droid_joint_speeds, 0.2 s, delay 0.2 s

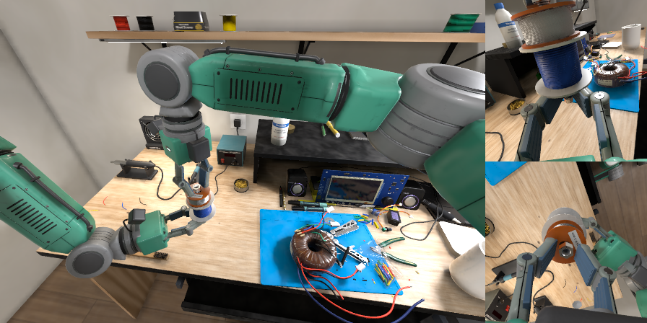R joints 103 -10 94 78 -78 -94 -143, 410 140 257, 0 0 -100, -78 63 0, 25. L joints 114 35 13 132 -79 67 -23, 407 144 160, 50 -87 0, -87 -50 0, 10. Torso joints 262. Base. Camera 131 13 531, 81 8 -59, 10 -99 0

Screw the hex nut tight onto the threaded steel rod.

[0.00, 0.00, 0.00, 0.00, 0.00, 0.00, 0.00, 1.00, 0.00, 0.00, 0.00, 0.00, 0.00, 0.00, 0.00, 1.00, 0.000, 0.000, 0.000, 0.00]
